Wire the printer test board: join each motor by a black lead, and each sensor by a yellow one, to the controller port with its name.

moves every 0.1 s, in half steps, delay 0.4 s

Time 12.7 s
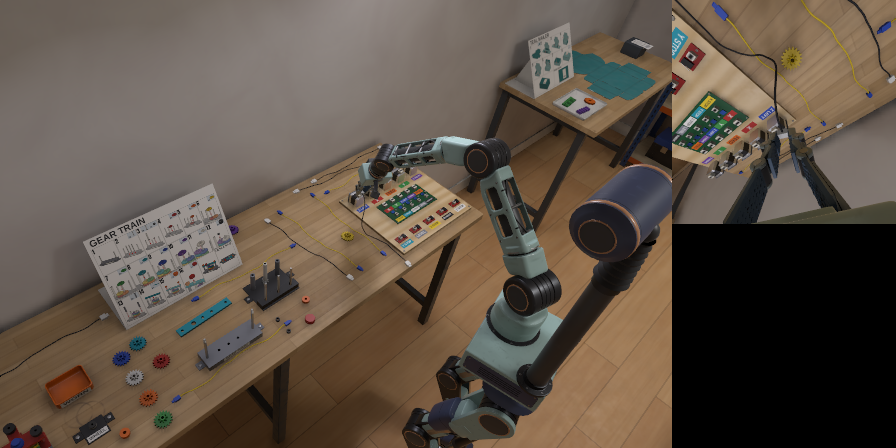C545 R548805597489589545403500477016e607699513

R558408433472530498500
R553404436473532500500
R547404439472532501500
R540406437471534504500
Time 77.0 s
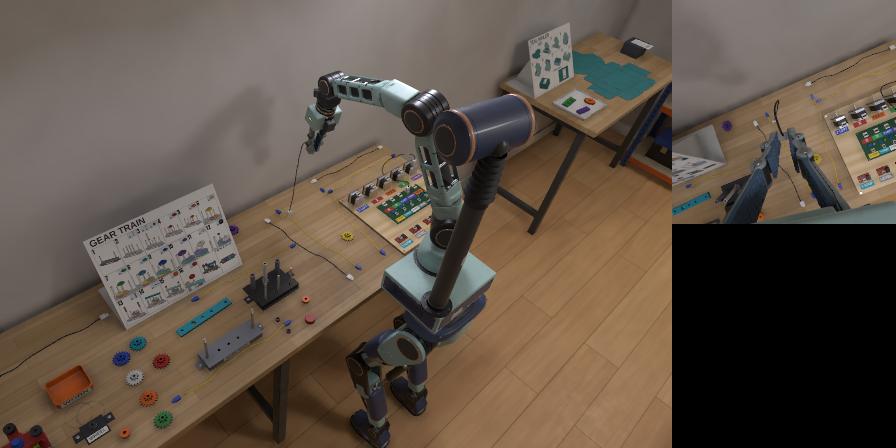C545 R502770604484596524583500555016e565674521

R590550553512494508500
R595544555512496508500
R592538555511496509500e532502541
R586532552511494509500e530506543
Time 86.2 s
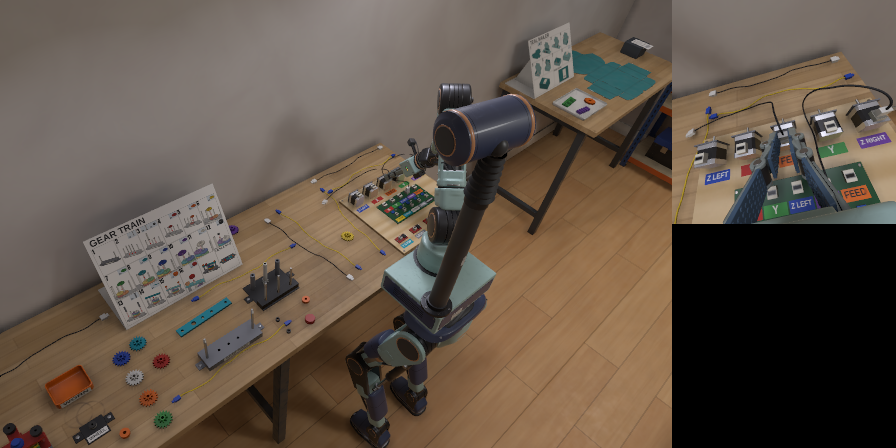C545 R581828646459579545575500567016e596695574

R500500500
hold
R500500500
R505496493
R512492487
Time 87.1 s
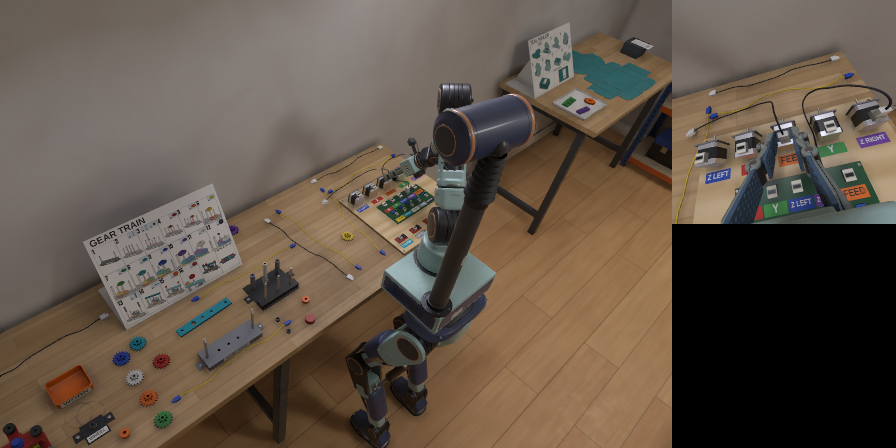C545 R582827645459579545575500567026e596694573

R538452461500500500500
R527464473
R512484487
hold
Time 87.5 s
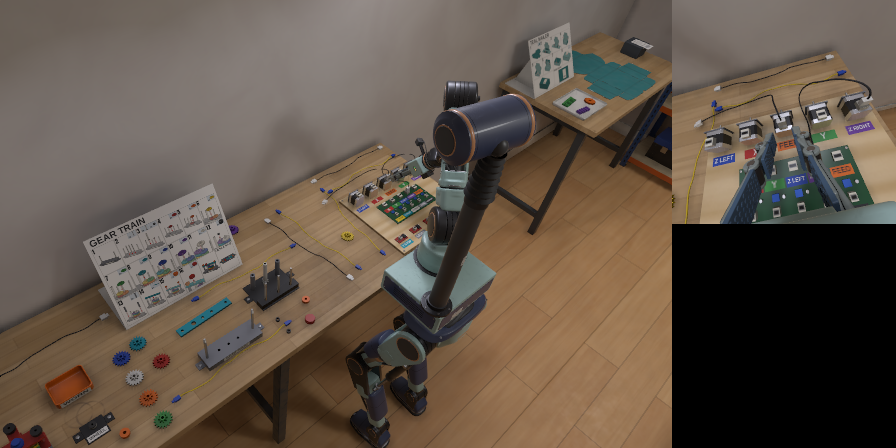C545 R588821638459579545574500567032e599689568

R500500500
hold
hold
R494500500497504497500
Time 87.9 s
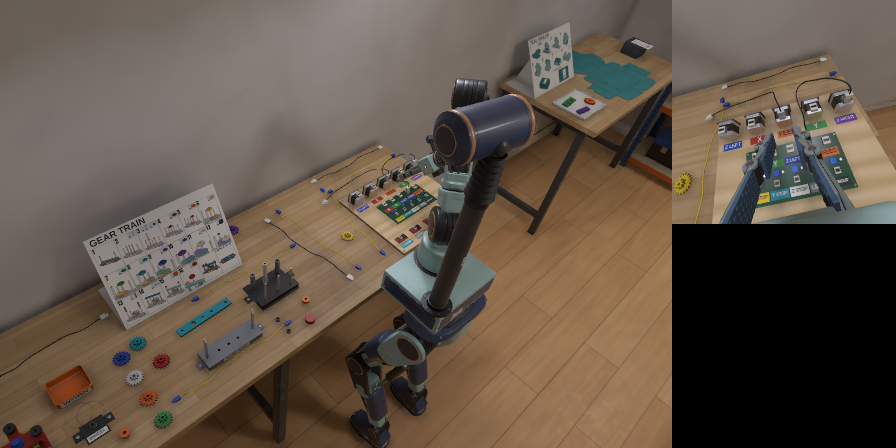C545 R593814632459579545574500567032e601683560

R489498499492508494500
R476496497484514488500
R468494497477520483500
R462494496474524480500
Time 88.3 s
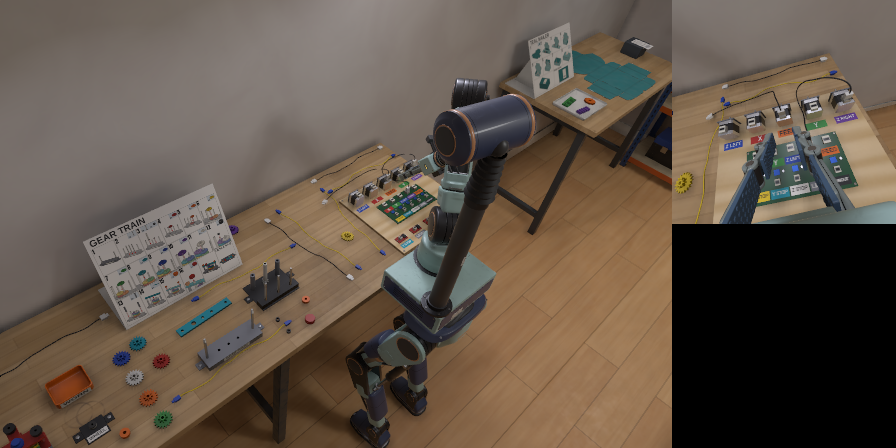C545 R593814632459579545574500567032e601683560

R462494496473526481500e415498482
R463494498473526484500e403510487
R458494498468532483500e393524494
R451496496464538484500e387540502
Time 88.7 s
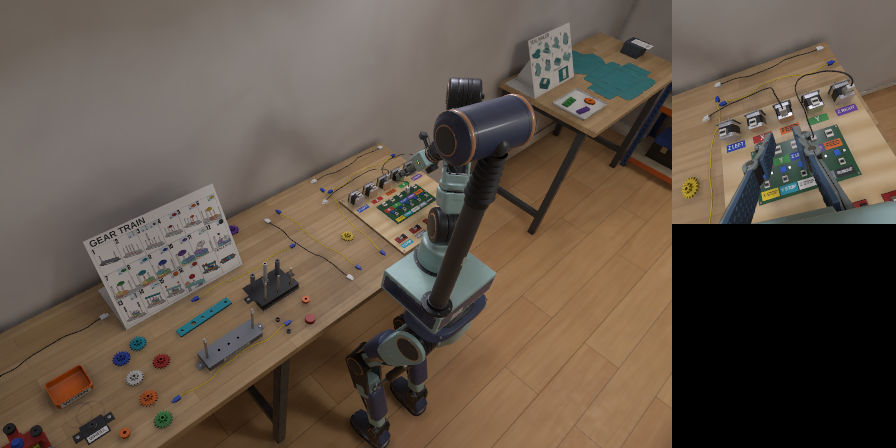C545 R589813632469587540581501559032e594680556

R442496495461542484500e389554513
R437500495458546486500e405566526
R434502498457550490500e428576543
R433506500456550496500e453582558
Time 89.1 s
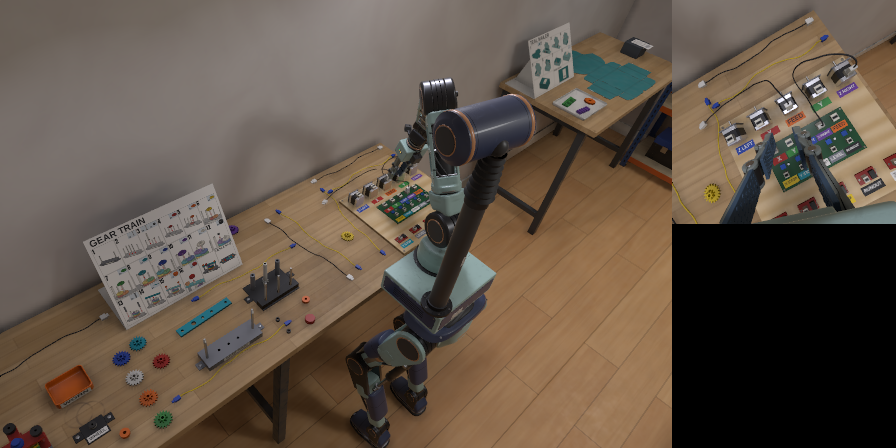C545 R579810632490597522592501538032e568684553

R435508502456548502500
R436510503454548506500
R437512505455548510500
R436516506457548514500
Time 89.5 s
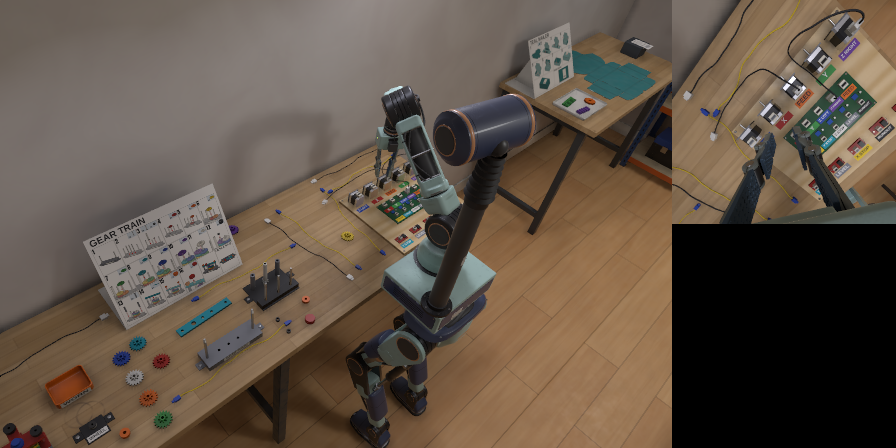C545 R565810631501600493600499505032e551700562

R434518508461552519500
R433520512465554521500
R433524512470552521500
R438530512476548521500
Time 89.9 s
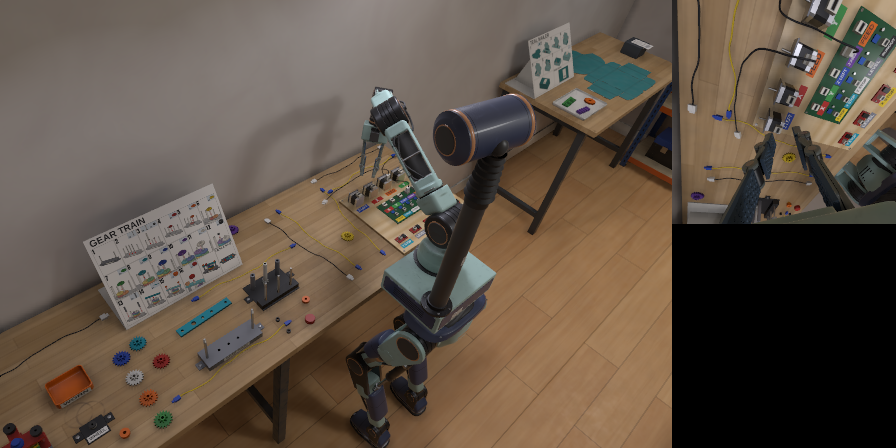C545 R553812632492594466597499474032e552714574

R449536508483540520500
R461544505489530515500
R474544501495520510500
R483540499
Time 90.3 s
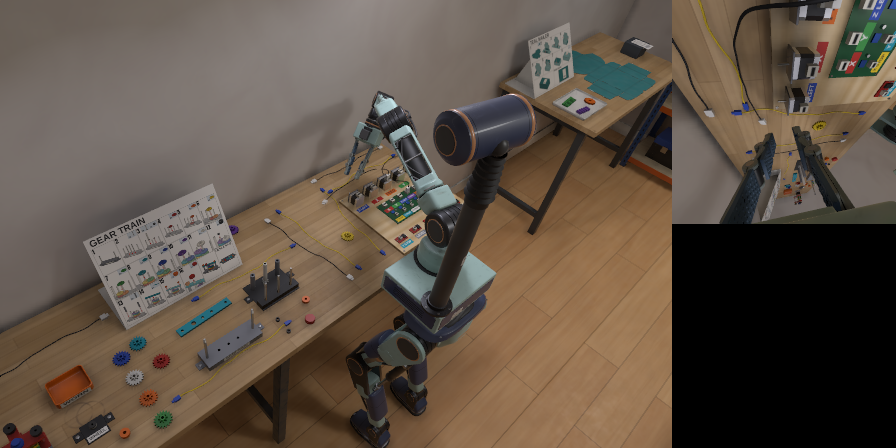C545 R537818634463578450578498438032e562731588

R492532497e491518502
R496522498
R497510500
R500504500
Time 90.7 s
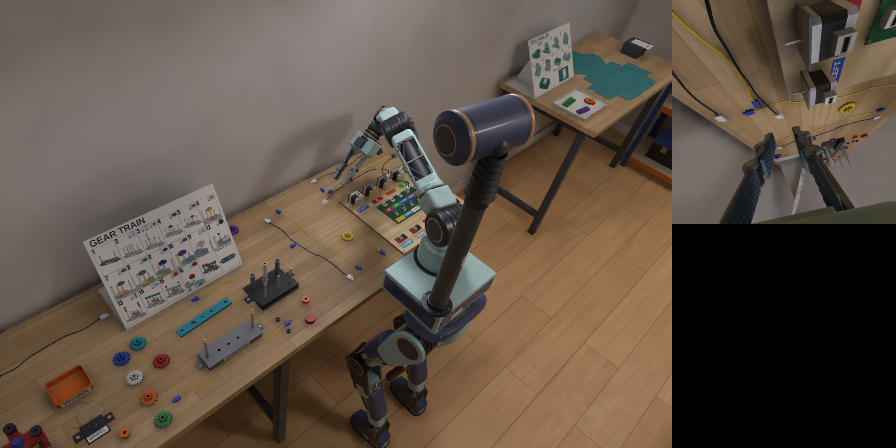C545 R530826635448571453566499425032e563735590

hold
hold
hold
hold
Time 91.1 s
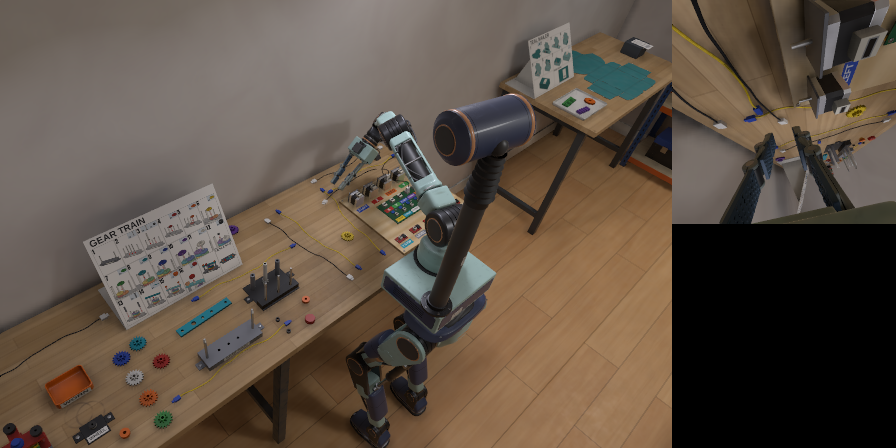C545 R529831634446571454565500424032e562738590

R499502501500498500500
R496504501500496500500
R494506502499494501500
R494506502499494501500
R494506502500496500500
R496506501500496500500
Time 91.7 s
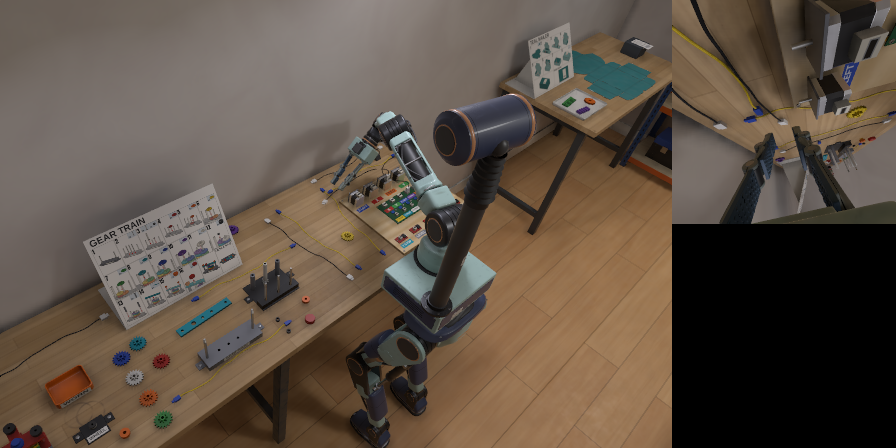C545 R529831634447571454566500425032e562739590

hold
hold
hold
R499500501
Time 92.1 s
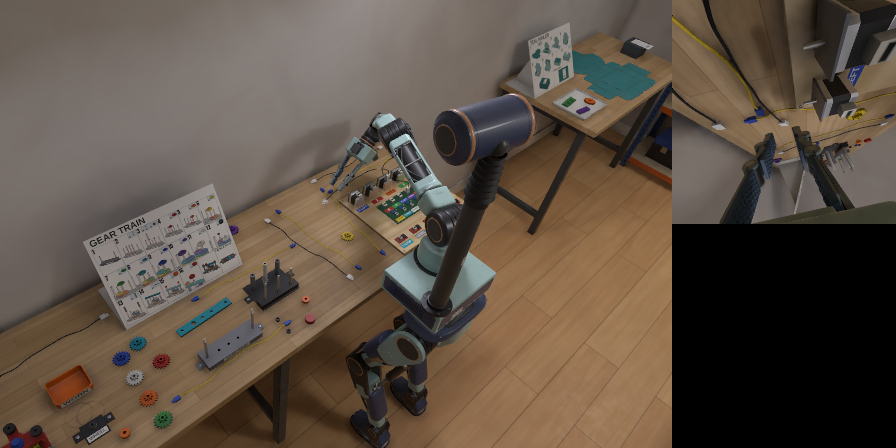C545 R528832635448571451569500427032e563742591

hold
hold
hold
R495506494
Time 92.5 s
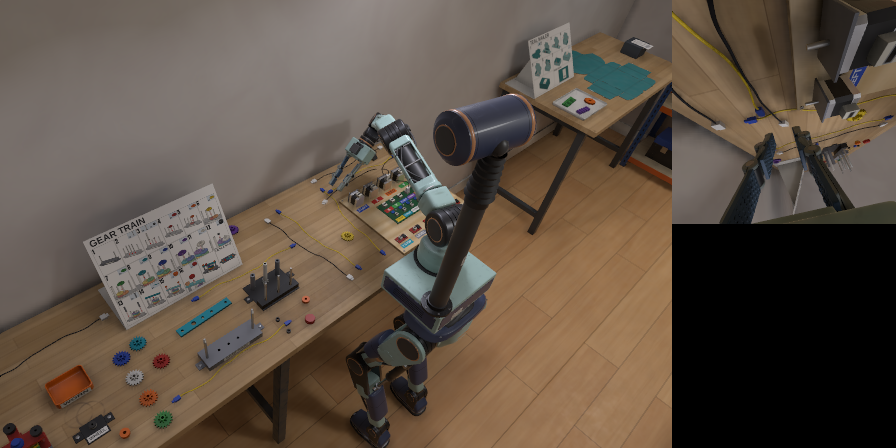C545 R527833635449570451569500428032e563743591

R487514488
R476526479
R468534473
R470536473
R477534477
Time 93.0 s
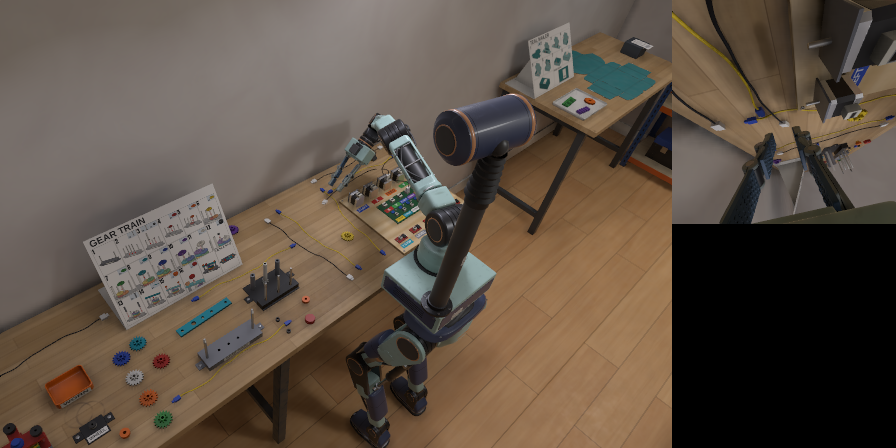C545 R526834634449570451569500428032e563743591

R485528484
R492522488
R496514493
R497508497
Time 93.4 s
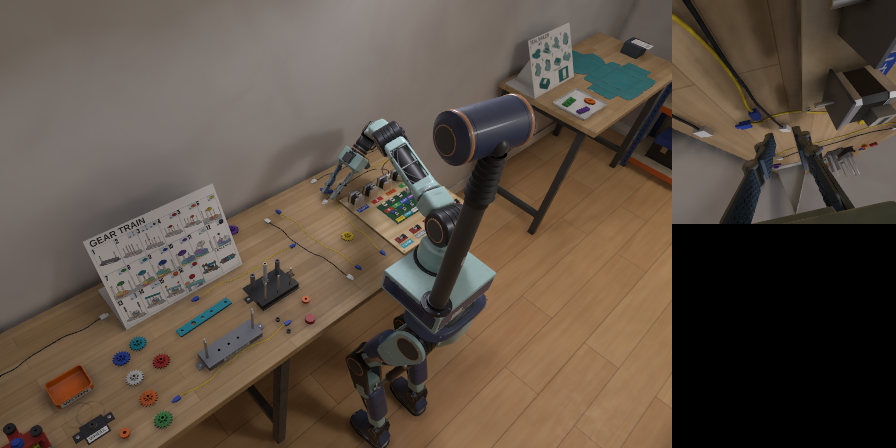C545 R520842628449570451569500428032e558744589

hold
hold
R497506497500500500468
hold
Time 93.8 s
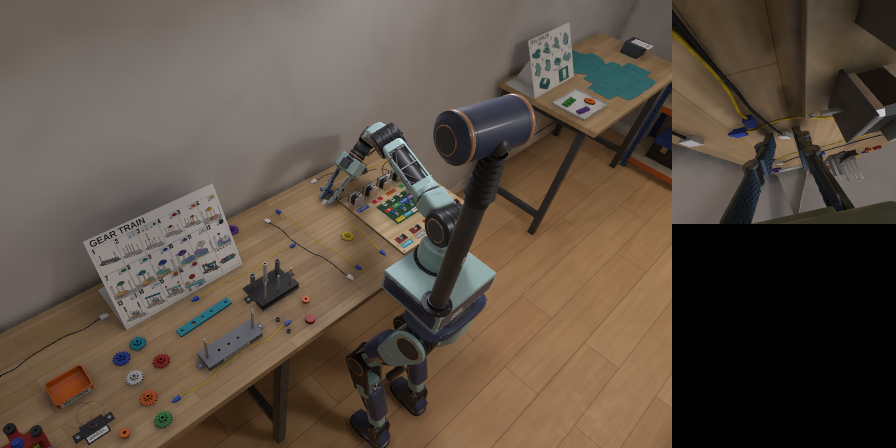C545 R519844627449570451569500428032e557745589

hold
hold
hold
hold
hold
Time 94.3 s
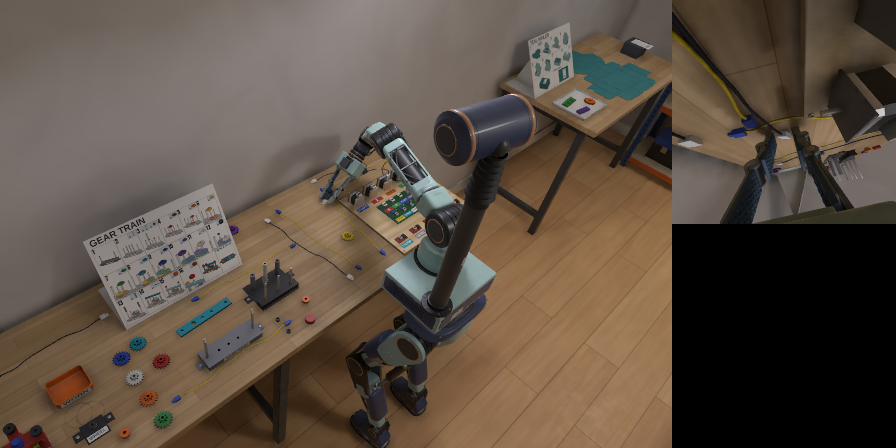C545 R519844627449570450570499428025e557746589

hold
R501496501
R503486500
R508468500501498499500
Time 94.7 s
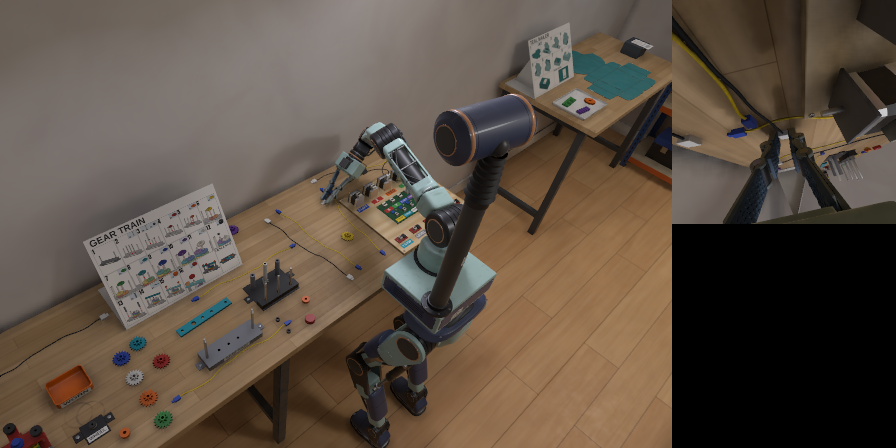C545 R519845627449570450570500428016e557746589

R514454504504494496500e491468490
R524440508508486491500
R532430509515476484500
R546430513524464482500
R556442512529456482500
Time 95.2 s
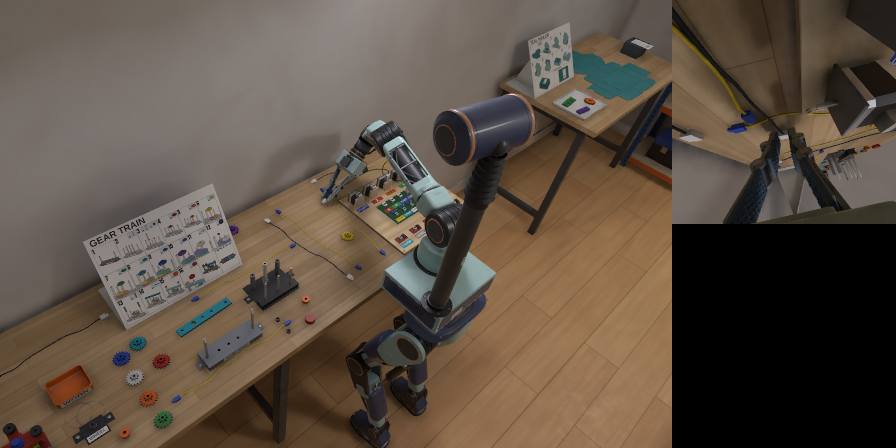C545 R520840627450571451570500429016e556740587

R563458514532448482500
R567470512532444485500
R572478511533442489500e473450455
R577484512536442492500
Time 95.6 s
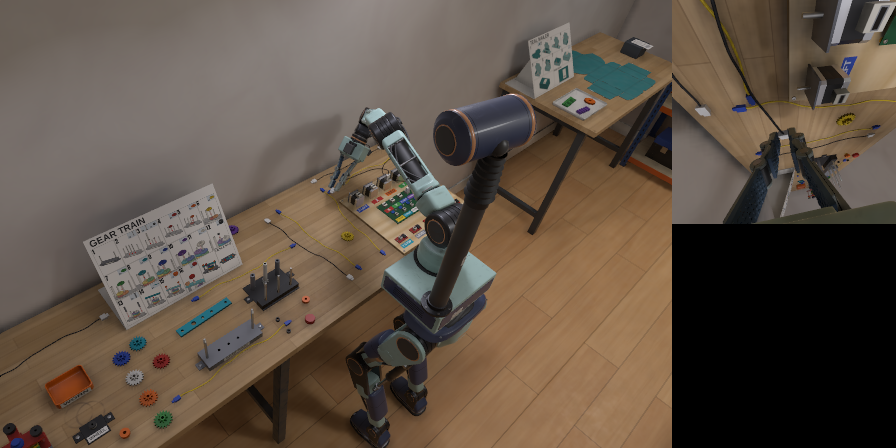C545 R528826629468583453583500444016e552728581

R580488512537444496500
R586488515540446499500
R594488518544448504500
R600488519545450508500
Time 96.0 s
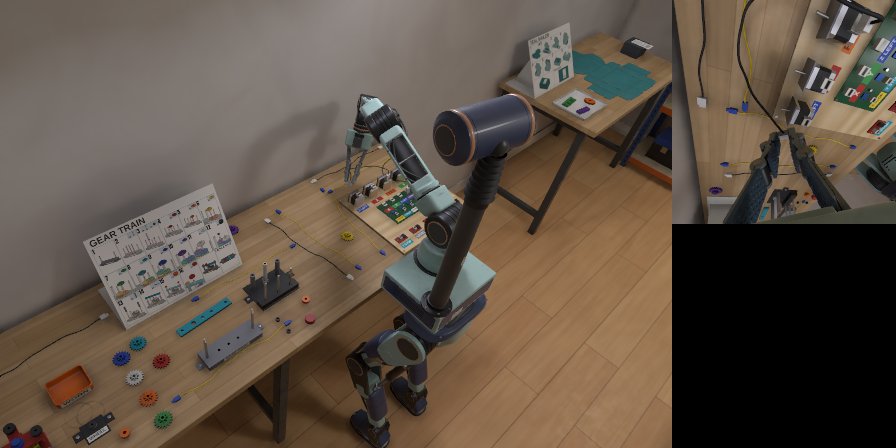C545 R541819631491593465597501477016e548720575

R604490517546452513500
R602492519546454518500
R593492517540462518500
R583494515534470518500e624464507
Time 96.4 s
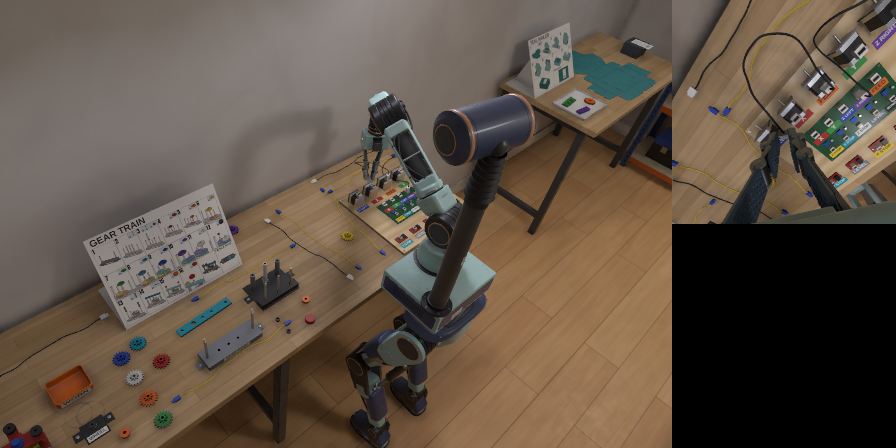C545 R559816634500600492598501518016e550703564

R577496514530474519500e621482513
R581498516530478522500e622496517
R586500515531482523500e615510521
R584506516533486525500
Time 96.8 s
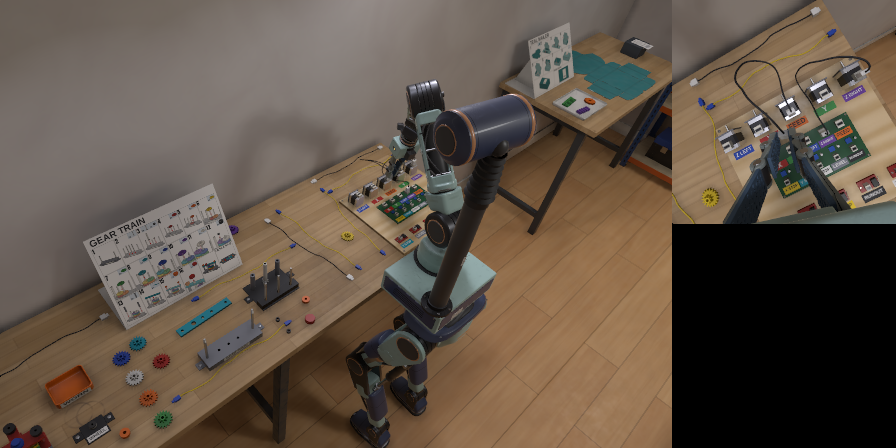C545 R581815637486596523587501549016e574686560

R580514517530492524500
R564524518524496518500
R540532515516498512500
R516538512509500508500
